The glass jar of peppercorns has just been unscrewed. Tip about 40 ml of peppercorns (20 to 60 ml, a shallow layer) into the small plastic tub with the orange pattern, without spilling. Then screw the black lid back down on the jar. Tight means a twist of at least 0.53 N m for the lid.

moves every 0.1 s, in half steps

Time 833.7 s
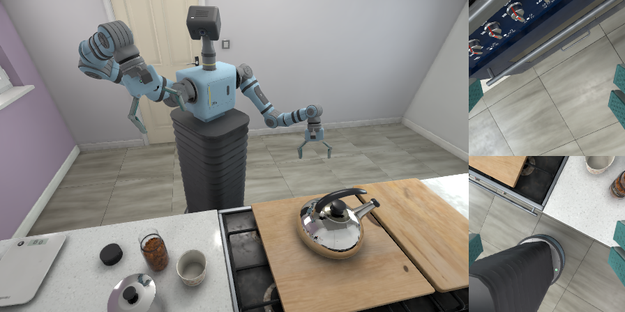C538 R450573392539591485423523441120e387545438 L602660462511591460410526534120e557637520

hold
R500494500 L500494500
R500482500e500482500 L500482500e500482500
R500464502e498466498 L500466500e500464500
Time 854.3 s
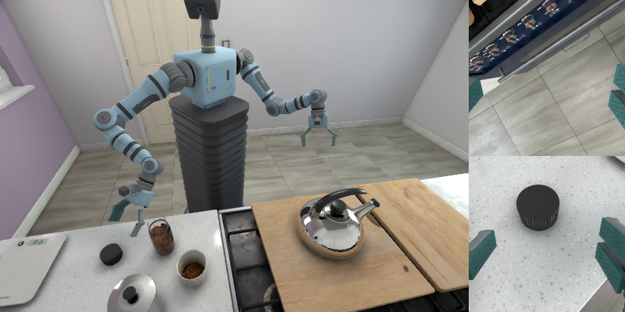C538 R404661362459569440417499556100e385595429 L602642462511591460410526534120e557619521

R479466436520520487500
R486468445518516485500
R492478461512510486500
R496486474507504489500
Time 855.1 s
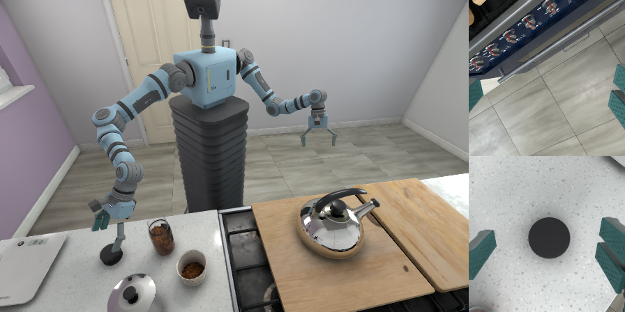C538 R400655349462582457425500566100e390591422 L602642462511591460410526534120e557619520

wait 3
R500500500
hold
hold
R498508498500500500494
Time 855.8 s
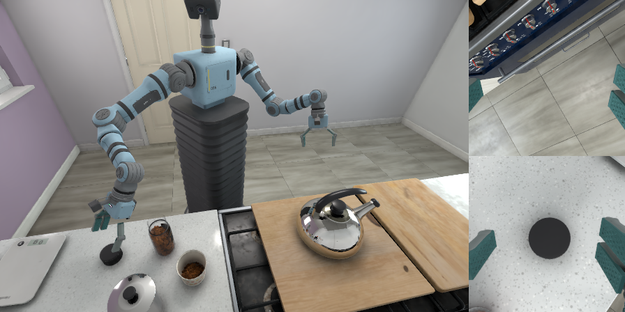C538 R400655348462582457425500566100e390591422 L602642462511591460410526534120e557619520

R495518497500500500488
R493532495
R491546495500500500493
R492554497
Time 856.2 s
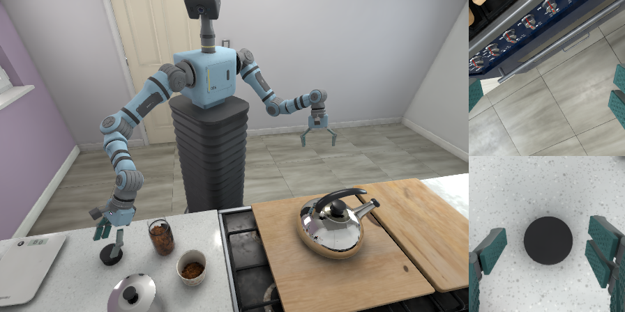C538 R398663347462582457425500566082e393599423 L602642462511591460410526534120e557619520

R493554497
R495546497
R496534499
R498520500
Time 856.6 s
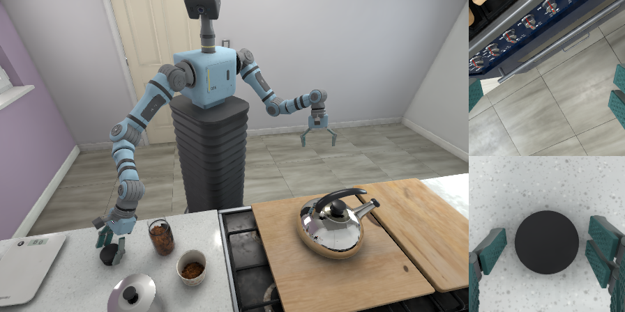C538 R397672347462582457425500566082e398607425 L602642462511591460410526534120e557619521

R500510500
R500504500
hold
hold
R498500500500500500460
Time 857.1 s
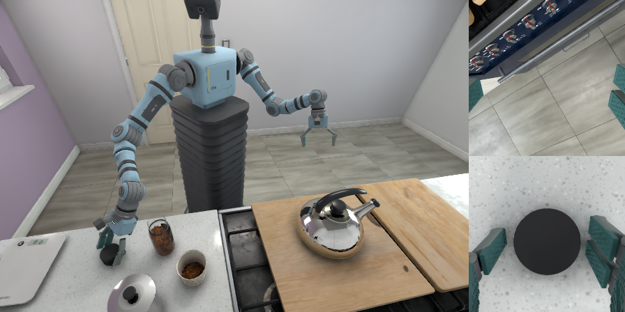C538 R397673347462582457425500566082e399609425 L602642462511591460410526534120e557619520

R498500500500500500460
R500500500500500500460
R500500500500500500460
R500500502500500500460
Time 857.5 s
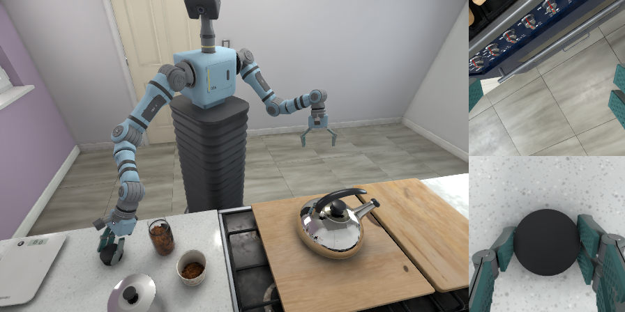C538 R397673347462582457425500566059e399609425 L602642462511591460410526534120e557619520

R500500502500500500490
R500500500500500500490
R500500500500500500490
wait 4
R500486500
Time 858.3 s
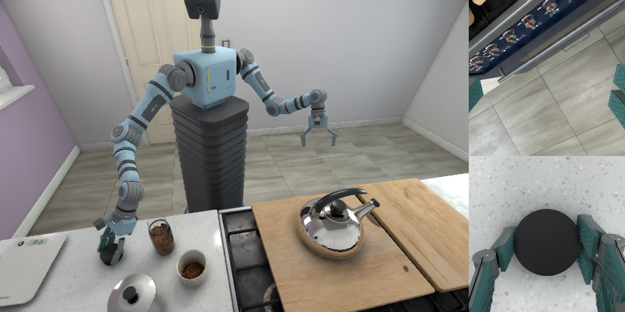C538 R397673347462582457425500566059e399609425 L602642462511591460410526534120e557619520

R500470500
R505450503498500500500
R512432510498500502500
R526418525501498506500
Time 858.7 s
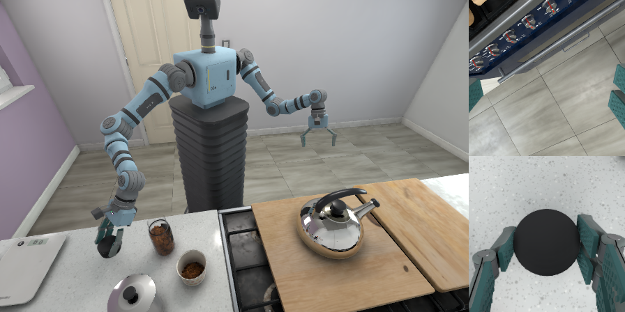C538 R399661348461581455425500566059e393600424 L602642462511591460410526534120e557619520

R538414537503496508500
R547414546504496512500
R549418546504498512500
R553420545503496510500
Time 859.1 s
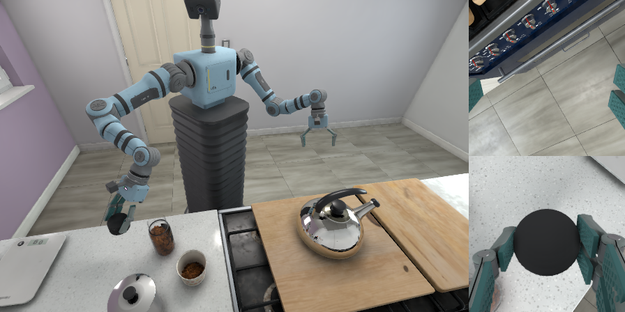C538 R410642358456577454423494563059e389583420 L602642462511591460410526534120e557619520

R557424548501492508500
R564434549500488502500
R570446549499484496500
R567462543497482492500
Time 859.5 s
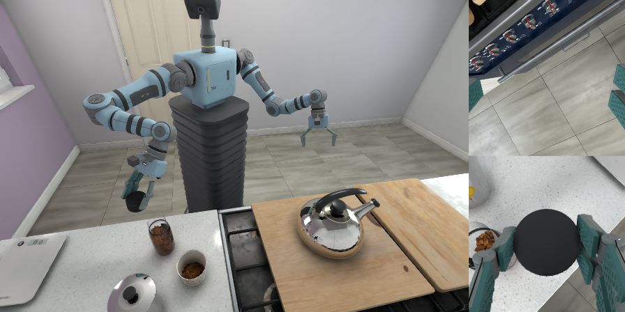C538 R425629369461577449416494554059e390577417 L602642462511591460410526534120e557619520

R562474536497482490500
R548486525499486492500
R533494516497490494500
R517498506
